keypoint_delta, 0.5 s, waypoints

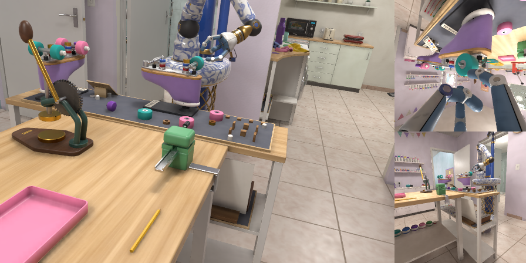R 56 214 1356, -80 48 -37, 21 -36 -91, 36, tips 0 28 102, 21 12 147, -22 13 146. Base. Camera 1246, 4 39 92, 100 -10 0

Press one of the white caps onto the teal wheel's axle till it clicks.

R434449482493494539491520532t500500500i500500500m500500500 B500501500
